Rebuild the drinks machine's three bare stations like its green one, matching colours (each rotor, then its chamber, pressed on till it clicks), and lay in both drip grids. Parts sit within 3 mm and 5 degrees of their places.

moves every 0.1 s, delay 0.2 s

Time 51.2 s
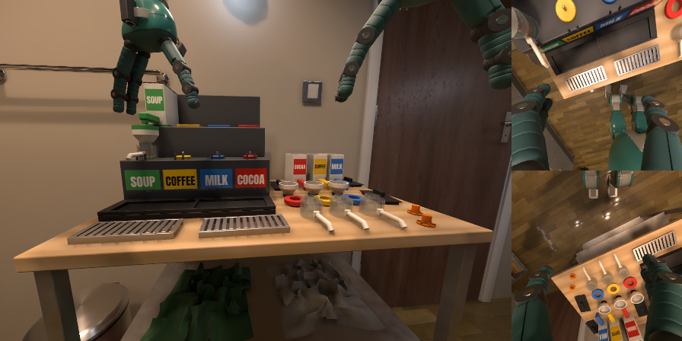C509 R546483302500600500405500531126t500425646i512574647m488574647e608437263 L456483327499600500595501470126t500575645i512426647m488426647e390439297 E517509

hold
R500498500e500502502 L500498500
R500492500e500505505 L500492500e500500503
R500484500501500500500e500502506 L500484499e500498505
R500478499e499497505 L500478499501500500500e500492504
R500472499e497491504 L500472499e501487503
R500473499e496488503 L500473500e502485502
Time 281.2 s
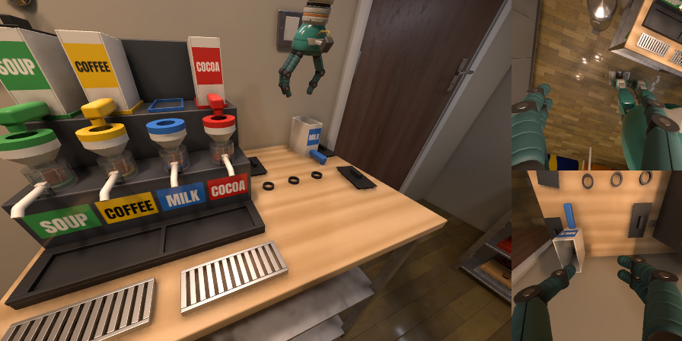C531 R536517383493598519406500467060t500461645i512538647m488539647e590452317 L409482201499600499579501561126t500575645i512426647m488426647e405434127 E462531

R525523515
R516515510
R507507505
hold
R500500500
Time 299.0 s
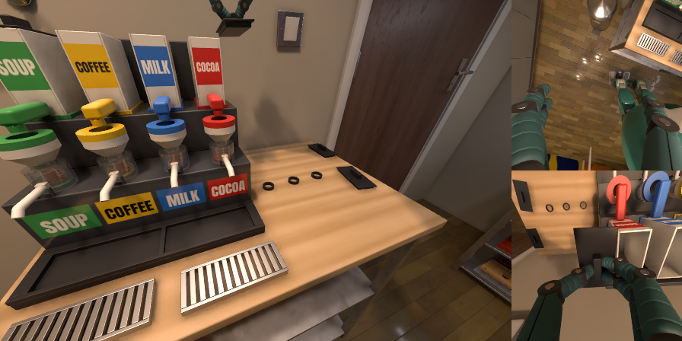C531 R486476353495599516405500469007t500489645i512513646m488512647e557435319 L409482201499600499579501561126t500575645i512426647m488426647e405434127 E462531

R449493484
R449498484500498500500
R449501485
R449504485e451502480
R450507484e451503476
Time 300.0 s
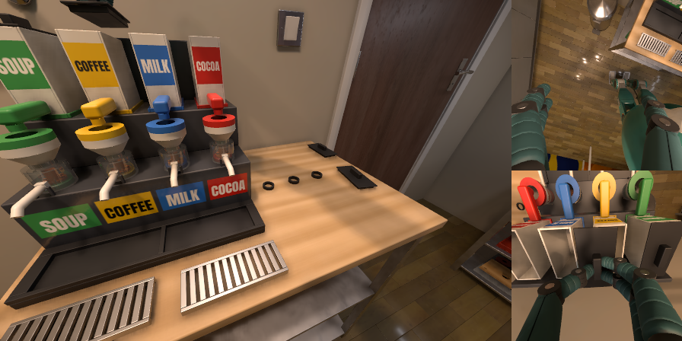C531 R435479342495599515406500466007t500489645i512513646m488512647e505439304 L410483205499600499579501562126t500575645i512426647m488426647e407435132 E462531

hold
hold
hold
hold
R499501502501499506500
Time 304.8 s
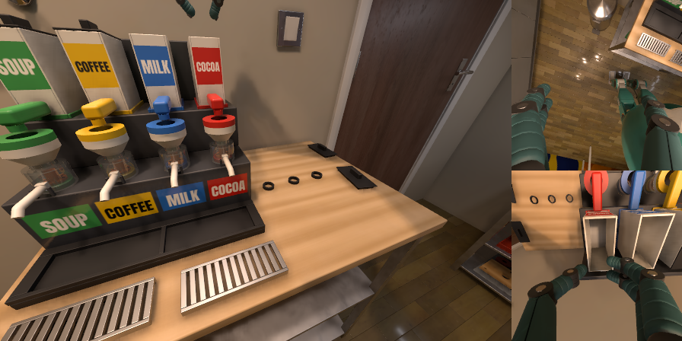C531 R481478357492598517406498465028t500477646i512522647m488522647e553436320 L409482201500600499579501561126t500575645i512426647m488426647e405434127 E462531

R544524519
R542527519e535509499
R541530519
R539533518
R538536517
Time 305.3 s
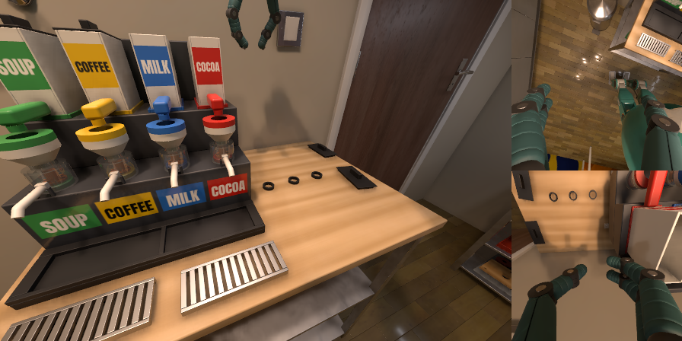C531 R504491368492598517406499466028t500477646i512522647m488522647e573442320 L409482201499600499579501561126t500575645i512426647m488426647e405434127 E462531

R537536517
R536537517
R535537517
R535537517
R535537517e513509497
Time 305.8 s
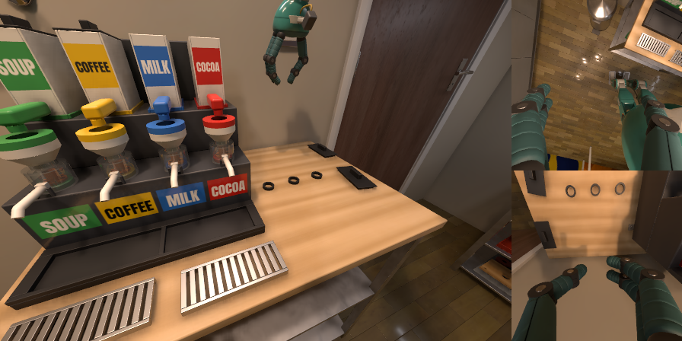C531 R524511377493598517406499466028t500477646i512522647m488522647e585450319 L409482201499600499579501561126t500575645i512426647m488426647e405434127 E462531

R535538517500500499500e509509498
R536538517
R536538516
R536537516500501500500
R536537517
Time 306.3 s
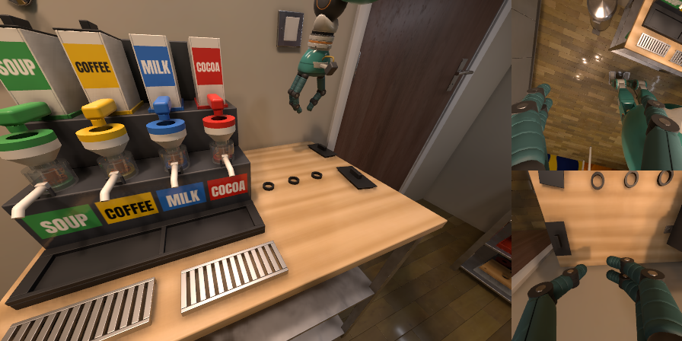C531 R542529385494598516406500466028t500477646i512522647m488522647e590454318 L409482201499600499579501561126t500575645i512426647m488426647e405434127 E462531

R535537517
R534535516500500499500
R531532515
R524524511
R516516507
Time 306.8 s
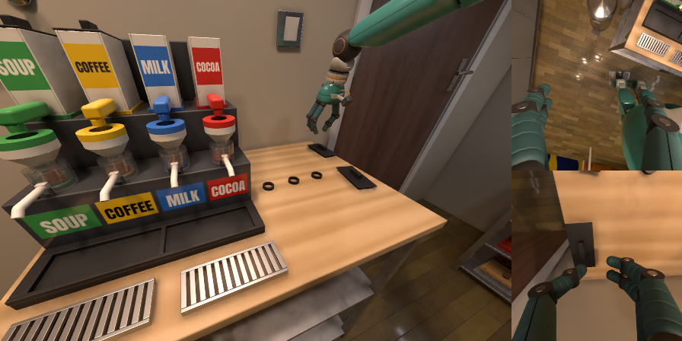C531 R562550394494599516406500467028t500477646i512522647m488522647e589467319 L409482201499600499579501561126t500575645i512426647m488426647e405434127 E462531

R507508504
R502503501
hold
hold
hold
R500506501
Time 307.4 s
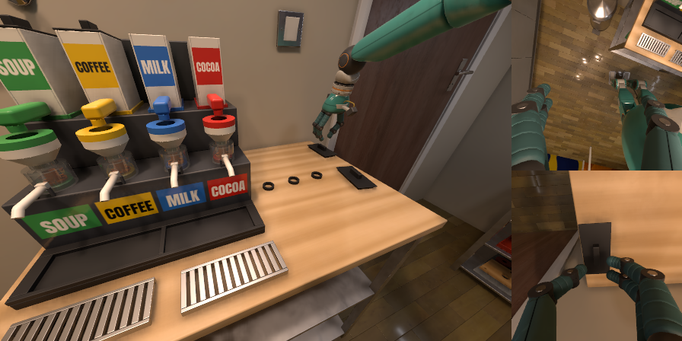C531 R566554396494599516406500467028t500477646i512522647m488522647e588471319 L409482201499600499579501561126t500575645i512426647m488426647e405434127 E462531

R499513501500501500500
R499518501e492508503
R499518501e492509502
R499516501
R500512500
R501508500
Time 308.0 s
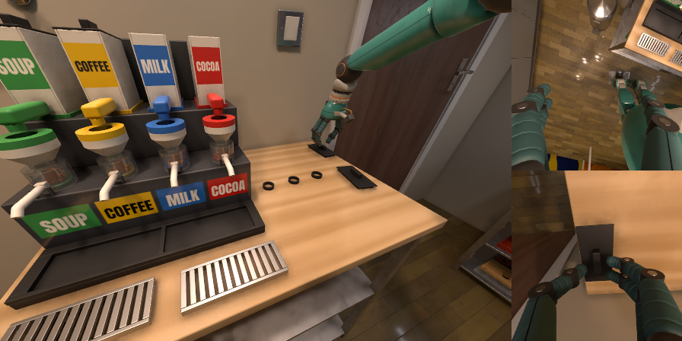C531 R566563401494599516406500467028t500477646i512522647m488522647e586477326 L410483205499600499579501562126t500575645i512426647m488426647e407435131 E462531

hold
hold
Rt500505500i500497501m500495500
Rt500506500i500496501m500494500
Rt500506500i500495500m500494500
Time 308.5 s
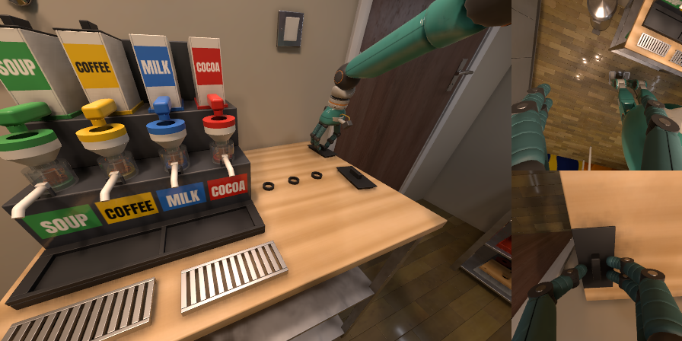C531 R566564397494599516405500468027t500477646i512522646m488521647e584477320 L409482201499600499579501561126t500575645i512426647m488426647e405434127 E462531

Rt500506500i500494500m500494500
Rt500506500i500494500m500494500
Rt500501500i500495500m500494500
Ri500494500m500494500
Rt500499499i500494500m500499499
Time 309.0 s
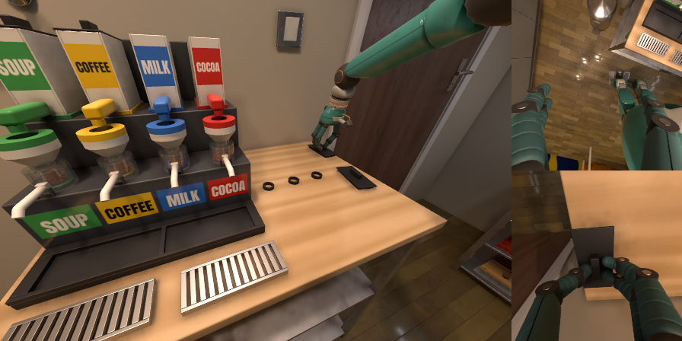C531 R566564397494599516405500468012t500485646i512515647m488513647e584477320 L409482201499600499579501561126t500575645i512426647m488426647e405434127 E462531

Ri500495500
Ri500495500
Rt500504499i500498499m500496499
Rt500511496i500494497m500492497
Rt500517493i500490495m500488495
Rt500518492i500488495m500487495
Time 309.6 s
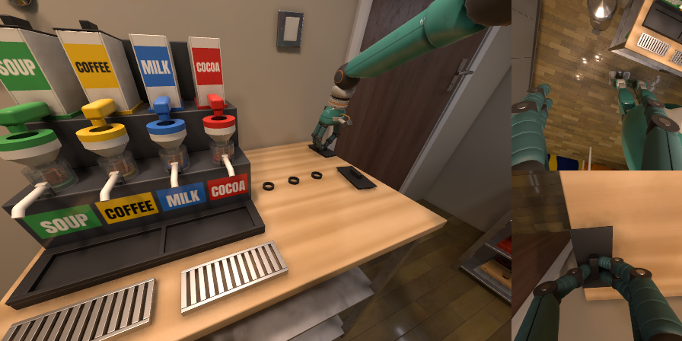C531 R566564397494599516405500468008t500485645i512509646m488510646e584477321 L409482201499600499579501561126t500575645i512426647m488426647e405434128 E462531

Ri500488495
Rm500487495
Rt500512495i500492496m500491496
hold
Ri500492497
R499499499
R496492498
R491484496
R482473490
R474465485
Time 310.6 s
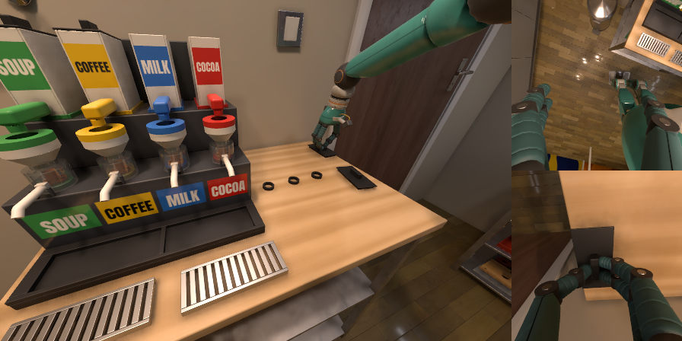C531 R565562396495598516405500468007t500485645i512509646m488509646e586474320 L409482201499600499579501561126t500575645i512426647m488426647e405434127 E462531

R469460483
R468459482
R468458481e504473496
R468458481
R467459481
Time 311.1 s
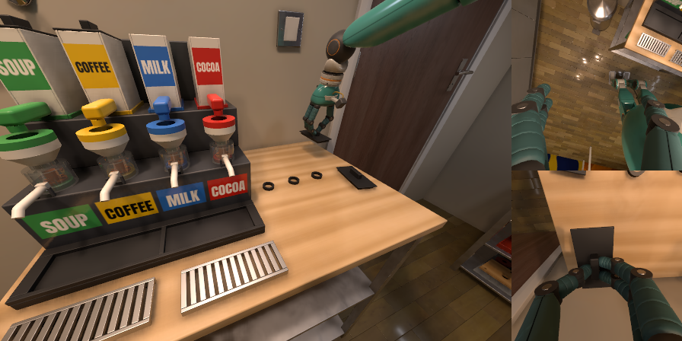C531 R550543388495598517405500468007t500485645i512509646m488509646e591459318 L409482201499600499579501561126t500575645i512426647m488426647e405434127 E462531

R467459481
R467458481
R468459481
R467459481500499500500
R467459481
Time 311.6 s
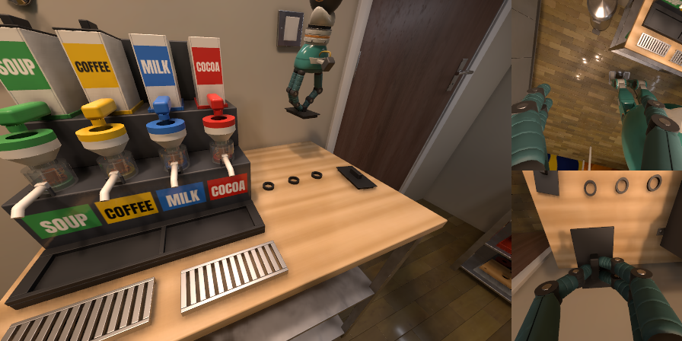C531 R533520378495598517405500468007t500485645i512509646m488509646e589451317 L409482201499600499579501561126t500575645i512426647m488426647e405434127 E462531

R466459481e484485502
R466460480e480484503
R465461480e478485503
R465463481
R464462481
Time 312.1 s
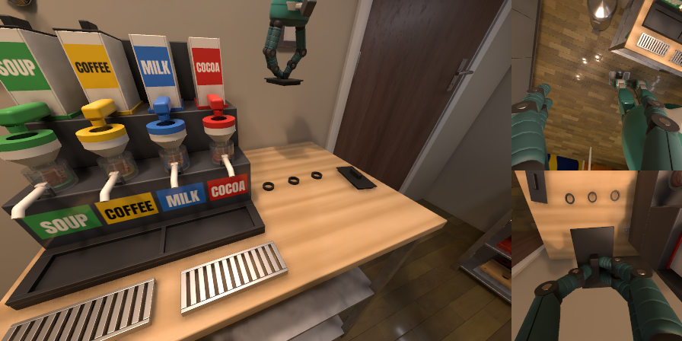C531 R515499367495598517406500467007t500485645i512509646m488509646e580443319 L409482201499600499579501561126t500575645i512426647m488426647e405435127 E462531

R462464481
R459469481
R456473481
R453480481500499500500e458488498
R451486482e455490496
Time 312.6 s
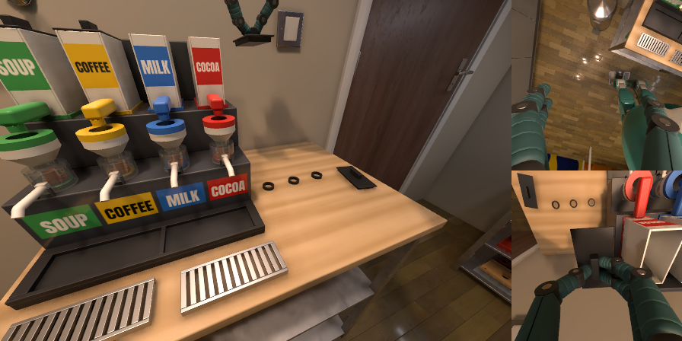C531 R494480357495598516406500467007t500485645i512509646m488509646e562437320 L409482201499600499579501561126t500575645i512426647m488426647e405434127 E462531

R448494483e452495494
R447499484e451499492
R449505485e452502490
R454509487e456504489
R465507491
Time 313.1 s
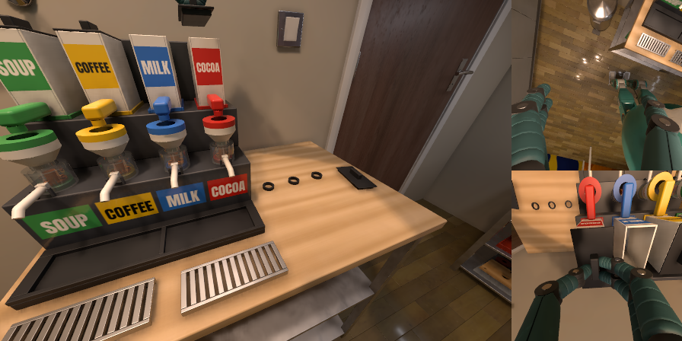C531 R467476348495599516406500466007t500485645i512509646m488509646e537435316 L409482201499600499579501561126t500575645i512426647m488426647e405435127 E462531

R477506494
R489503497
hold
hold
hold
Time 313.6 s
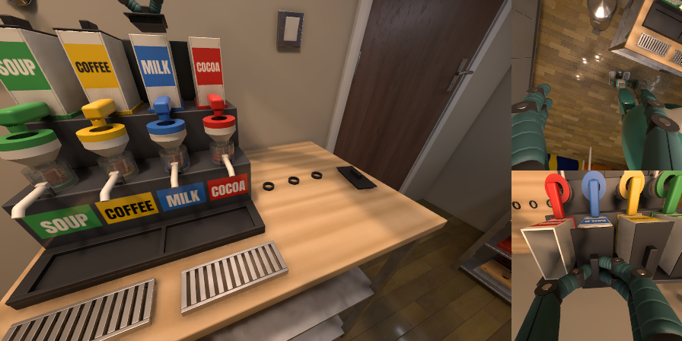C531 R453478344495598517406500466007t500485645i512509646m488509646e526436313 L409482201499600499579501561126t500575645i512426647m488426647e405434127 E462531

hold
R498502501500501504500
R497504502500501508500
R500505502500501509500
R502505501501501509500
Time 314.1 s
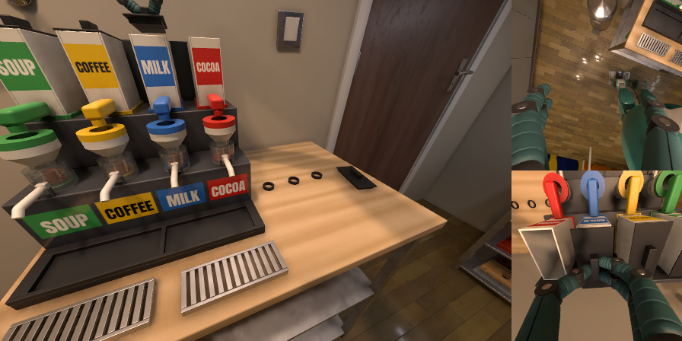C531 R452479345491598517406497467007t500485645i512509646m488509646e529437315 L409482201499600499579501561126t500575645i512426647m488426647e405434127 E462531

R503504500
R502504499500500502500
R503502498t500511496m500490496
R504501497
R503502498499500496500
